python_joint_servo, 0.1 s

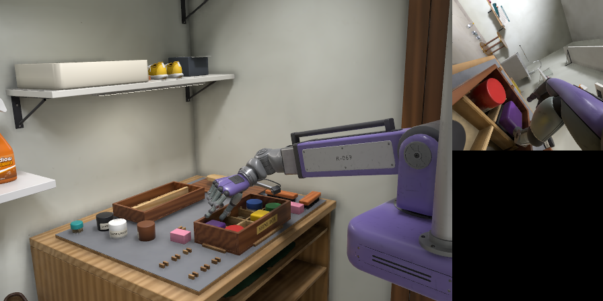R joints 1 77 38 67 -79 -123, 576 181 89, 29 47 -83, -20 88 42, 34, tips 15 11 122, 15 84 123, 6 36 87, -9 32 78, -18 32 70. Torso joints 694. Base. Camera -305 890 535, 74 -63 -22, -66 -75 -3
arm.servo_j([0.022, 1.340, 0.038, 1.173, -1.387, -2.142])
arm.gripper.move(0.034)
arm.move_thumb(0.015, 0.011, 0.122)
arm.move_index(0.015, 0.084, 0.123)
arm.move_middle(0.006, 0.036, 0.087)
arm.move_ring(-0.009, 0.032, 0.078)
arm.move_little(-0.018, 0.032, 0.070)
torso.move(0.694)
base.move(0.000, 0.000, 0.000)

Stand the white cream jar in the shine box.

arm.servo_j([-0.008, 1.410, 0.039, 1.133, -1.359, -2.019])
arm.gripper.move(0.039)
arm.move_thumb(0.015, 0.007, 0.122)
arm.move_index(0.015, 0.087, 0.123)
arm.move_middle(0.006, 0.036, 0.086)
arm.move_ring(-0.009, 0.031, 0.077)
